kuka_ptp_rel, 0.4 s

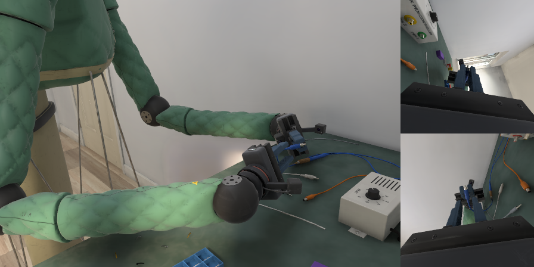R joints -19 15 21 112 -70 56 -16, 571 -388 922, 73 68 6, 29 -24 -93, 24. L joints 19 -7 -39 76 106 -62 161, 618 -367 929, -20 -96 18, -29 24 93, 10. Torso joints 834. Camera 303 -1031 1252, 11 92 -37, 99 -14 -6

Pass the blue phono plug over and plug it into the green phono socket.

R: PTP_REL {A1 1.29, A2 -0.14, A3 -1.92, A4 -0.33, A5 -1.53, A6 -1.49, A7 1.08}
L: PTP_REL {A1 0.00, A2 -0.03, A3 0.04, A4 -0.05, A5 -0.01, A6 -0.04, A7 -0.01}
L: GRIP(7.2)
